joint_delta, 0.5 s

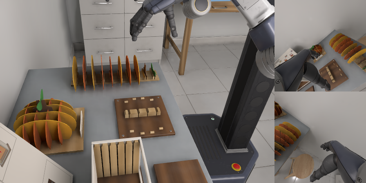R joints -47 41 46 110 -28 -98 -16, 501 -137 252, 0 0 -100, 100 0 0, 96, tips 15 -12 123, 21 106 124, 4 106 125, -13 107 122, -28 104 102. L joints 71 50 -68 127 42 -97 30, 418 254 263, 0 0 -100, -100 0 0, 96, tips 15 12 123, 21 -106 124, 4 -105 125, -13 -107 122, -28 -104 102. Torso joints 616. Base. Camera 530 898 539, -8 -80 -60, -100 8 3

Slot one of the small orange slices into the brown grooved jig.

L500500500500500500500476i494500500m502561450r502566445l507567461 B500500500
